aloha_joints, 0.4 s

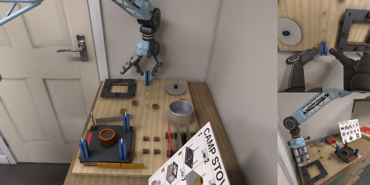R joints -14 63 35 72 -37 57 -119, 749 450 94, -2 0 -100, -99 13 2, 36, tips 0 -31 176, 30 125 157, 0 28 178, -30 121 161. Torso joints 588. Base. Camera 646 -483 634, 5 81 -58, 100 -7 -2
[-0.249, 1.104, 0.602, 1.255, -0.640, 0.990, -2.068, 0.24, 0.000, -0.031, 0.176, 0.030, 0.125, 0.157, 0.000, 0.028, 0.178, -0.030, 0.121, 0.161, 0.588, 0.000, 0.000, 0.000]

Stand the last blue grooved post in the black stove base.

[-0.249, 1.104, 0.602, 1.257, -0.641, 0.987, -2.069, 0.15, 0.000, -0.023, 0.176, 0.030, 0.124, 0.158, 0.000, 0.020, 0.178, -0.030, 0.124, 0.157, 0.588, 0.000, 0.000, 0.000]
